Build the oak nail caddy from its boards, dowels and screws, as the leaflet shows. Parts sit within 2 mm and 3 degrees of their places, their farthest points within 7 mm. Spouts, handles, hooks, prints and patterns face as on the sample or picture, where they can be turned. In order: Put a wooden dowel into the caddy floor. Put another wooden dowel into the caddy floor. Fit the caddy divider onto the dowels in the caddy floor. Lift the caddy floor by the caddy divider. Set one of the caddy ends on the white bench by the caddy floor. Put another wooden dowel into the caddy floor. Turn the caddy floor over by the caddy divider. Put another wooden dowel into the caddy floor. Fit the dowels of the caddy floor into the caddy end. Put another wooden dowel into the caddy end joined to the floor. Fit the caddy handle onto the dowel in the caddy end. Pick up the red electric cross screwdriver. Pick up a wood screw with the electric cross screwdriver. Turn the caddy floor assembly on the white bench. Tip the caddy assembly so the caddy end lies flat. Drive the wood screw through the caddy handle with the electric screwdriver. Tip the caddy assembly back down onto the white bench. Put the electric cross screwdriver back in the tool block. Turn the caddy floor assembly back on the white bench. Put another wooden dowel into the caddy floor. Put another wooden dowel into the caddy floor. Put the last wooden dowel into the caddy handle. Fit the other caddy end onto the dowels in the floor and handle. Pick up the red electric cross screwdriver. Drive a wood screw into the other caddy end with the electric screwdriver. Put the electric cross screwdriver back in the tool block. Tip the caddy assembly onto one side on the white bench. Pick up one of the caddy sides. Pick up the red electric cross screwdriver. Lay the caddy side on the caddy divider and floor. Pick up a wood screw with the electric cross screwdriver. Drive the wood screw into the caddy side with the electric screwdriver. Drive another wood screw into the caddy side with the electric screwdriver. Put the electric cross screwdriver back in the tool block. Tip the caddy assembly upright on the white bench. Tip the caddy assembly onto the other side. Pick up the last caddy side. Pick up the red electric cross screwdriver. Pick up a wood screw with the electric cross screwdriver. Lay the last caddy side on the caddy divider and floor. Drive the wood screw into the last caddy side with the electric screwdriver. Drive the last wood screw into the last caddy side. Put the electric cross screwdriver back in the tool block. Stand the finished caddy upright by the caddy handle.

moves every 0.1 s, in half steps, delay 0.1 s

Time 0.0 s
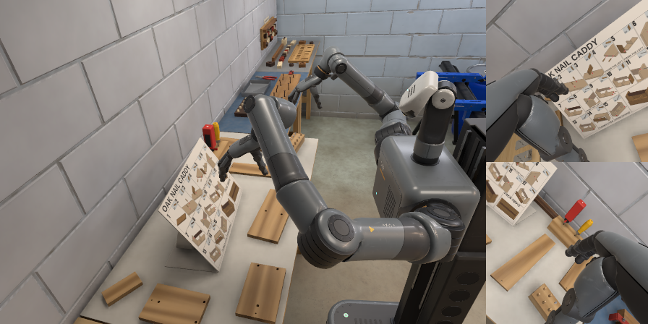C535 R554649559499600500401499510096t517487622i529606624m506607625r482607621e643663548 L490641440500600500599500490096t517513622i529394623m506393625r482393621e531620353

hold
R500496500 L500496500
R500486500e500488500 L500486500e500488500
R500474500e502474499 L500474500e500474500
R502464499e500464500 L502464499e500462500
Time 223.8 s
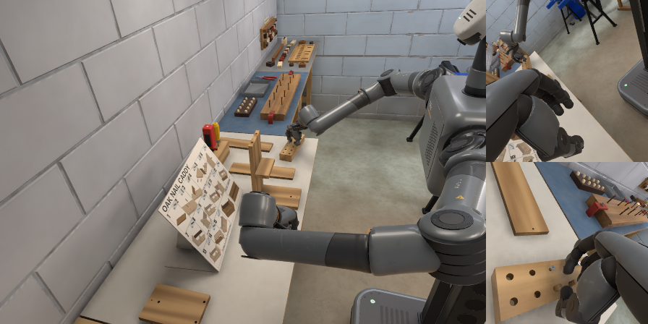C535 R545710585499600500468500595007t517530608i525563609m506544575r487540567e641633562 L514666394499600500452500412042t517482623i526424624m506424624r485424621e572602330

R499516498
R499516498
R500514500e496500499
R500510500
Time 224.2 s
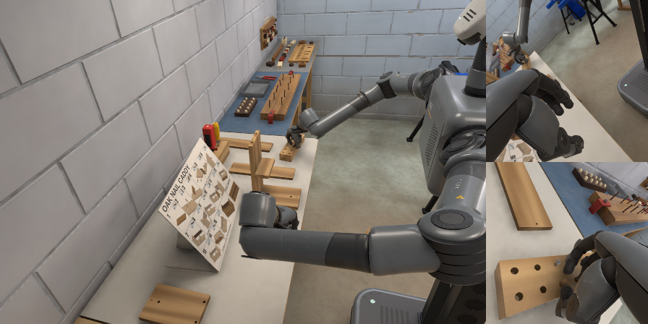C535 R545713585499600500468500595007t517530608i525563609m506544575r487540567e640635561 L514666394499600500452500412042t517482623i526424624m506424624r485424621e572602330

R500506500
hold
hold
hold
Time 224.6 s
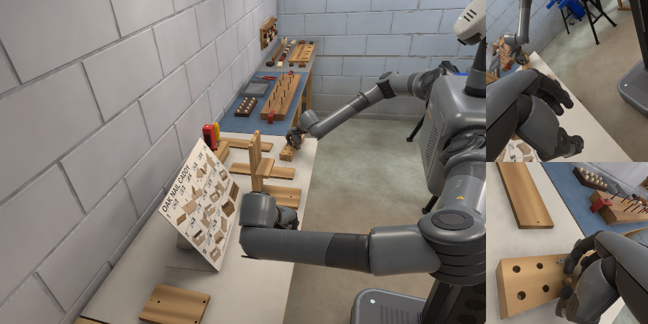C535 R545714585499600500468500595006t517530607i525563609m506544575r487540567e639635561 L514666394499600501452500412042t517482623i526424624m506424624r485424621e572602330

Rt500504500i499495500
hold
hold
R501502502t500498500i499495500
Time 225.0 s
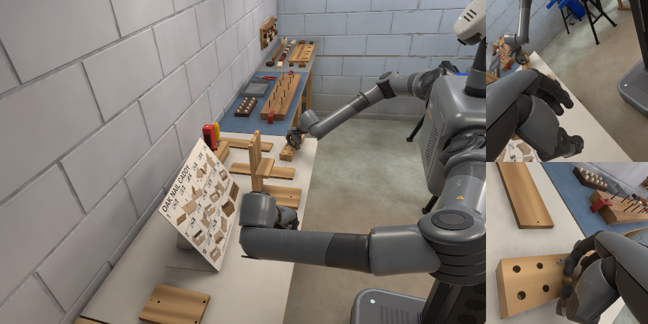C535 R545714585499600500468500595002t517533607i525559609m506544575r487540567e639635561 L514666394499600501452500412042t517482623i526424624m506424624r485424621e572602330

hold
Ri499495500
Ri499495500
Rt500501500i500499500
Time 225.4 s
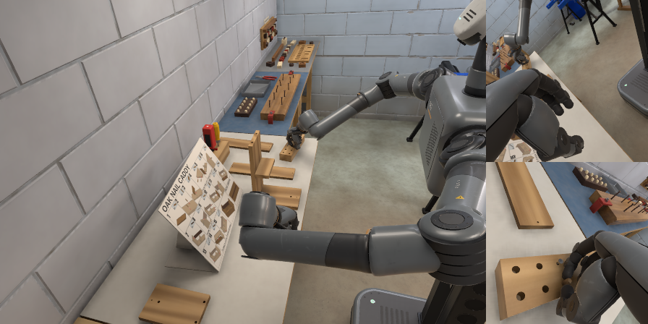C535 R545714585499600500468500595001t517531607i525554608m506544575r487540567e639635561 L514666394499600500452500412042t517482623i526424624m506424624r485424621e572602330

Rt501505500i500499499m500500499r500500499
Rt501506499i500498498m500500497r500500497
hold
Rt501505499i500496498m500500497r500500497
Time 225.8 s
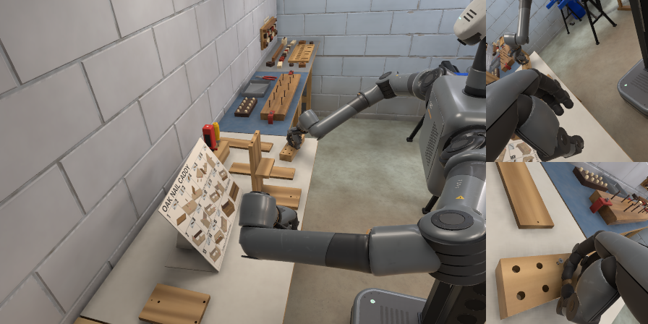C535 R545714585499600500468500595000t517533607i524553608m506544573r487540565e639635561 L514666394499600501452500412042t517482623i526424624m506424624r485424621e572602330

Ri500495498m500500497r500500497
Rm500500497r500500497
Ri500496498m500500497r500500497
hold
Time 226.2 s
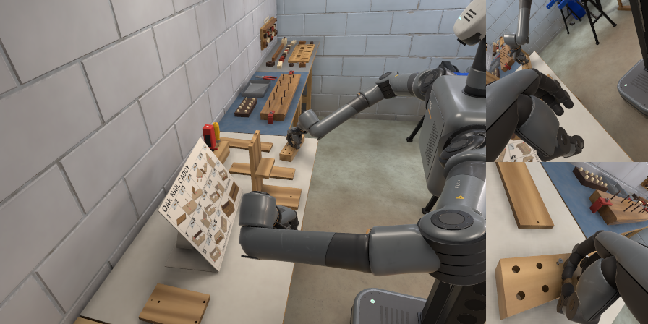C535 R545714585499600500468500595000t517534607i524553609m506544570r487540562e639635561 L514666394499600500452500412042t517482623i526424624m506424624r485424621e572602330

Rm500500497r500501497
hold
hold
R500500500m500501497r500501498
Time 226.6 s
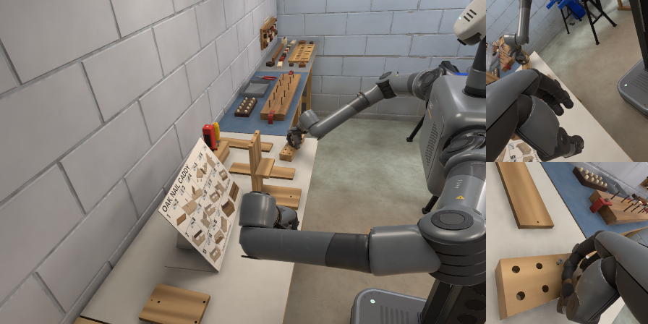C535 R545714585499600500468500595000t517534607i524553609m506544566r487541558e639635561 L514666394499600500452500412042t517482623i526424624m506424624r485424621e572602330

R500498500
R500494500
R500486500
R500480500
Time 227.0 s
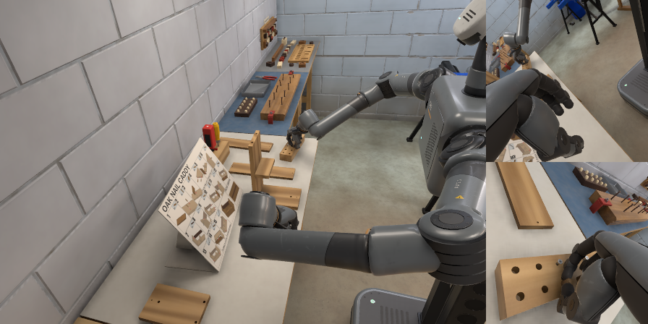C535 R545713585499600500468500595000t517534607i524553609m506545563r487542556e640634562 L514666394499600500452500412042t517482623i526424624m506424624r485424621e572602330

R500474500
R501470498
R498468488500496500500
R496470472500490500500
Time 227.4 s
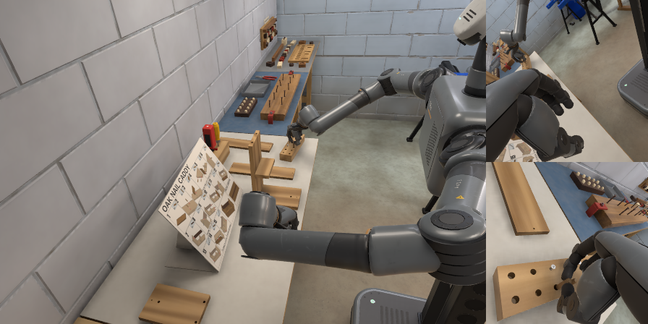C535 R545708584499600500468500595000t517534607i524553609m506545563r487542556e641632563 L514666394499600500452500412042t517482623i526424624m506424624r485424621e572602330

R491476450500484500500
R487488429500476500500
R484496413500472500500e496500499
R484502405500468500500e491502498
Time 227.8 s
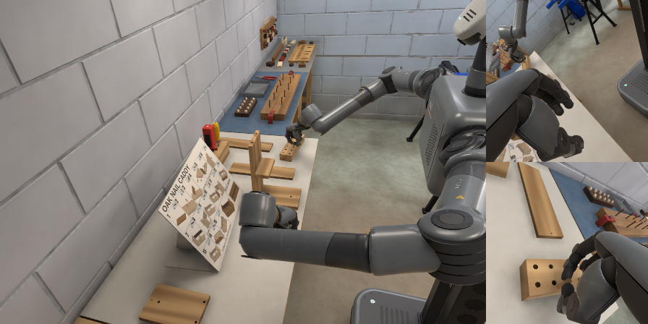C535 R543704572499600500454499589000t517534607i524553609m506545563r487542556e642630563 L514666394499600500452500412042t517482623i526424624m506424624r485424621e572602330

R483502403500468500500
R483502401500468500500
R483502401500468500500
R485502400500466500500
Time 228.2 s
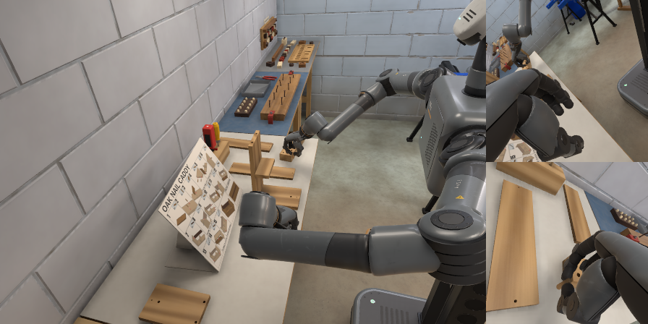C535 R539704547499600501432499573000t517534607i524553609m506545563r487542556e639634562 L514666394499600500452500412042t517482623i526424624m506424624r485424621e572602330

R485502400498466501500e476514490
R483502401498468501500e471514488
R483502403500468500500e468518484
R483502401500468500500e466520483
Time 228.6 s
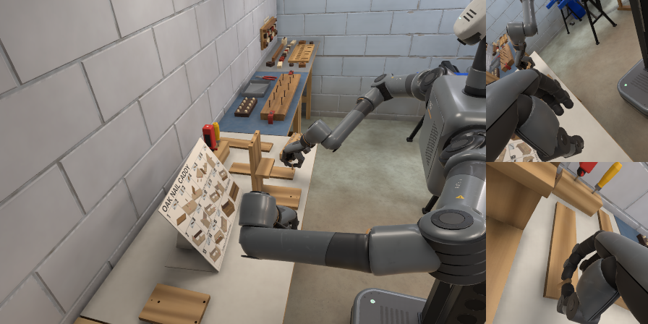C535 R535704528499600500417499556000t517534607i524553609m506545563r487542556e634636560 L514666394499600500452500412042t517482623i526424624m506424624r485424621e572602330

R485504402500468500500e465520481 L500500500
R485504407498468501500e465518479
R487512420498474501500e469518480
R490520440500480500500
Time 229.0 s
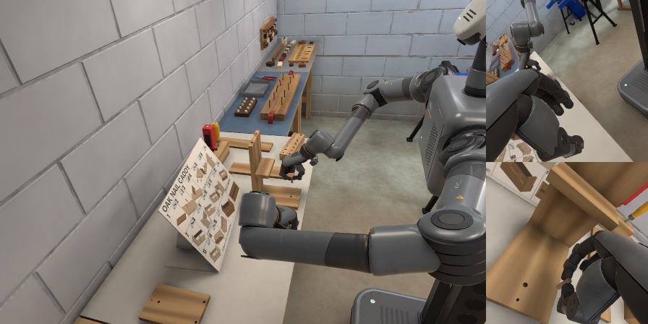C535 R532706505499600500406499533000t517534607i524553609m506545563r487542556e625642555 L514666394499600500452500412042t517482623i526424624m506424624r485424621e572602330

R495528462500488500500
R497532484498494501500
R501528496
R502520499500500500500
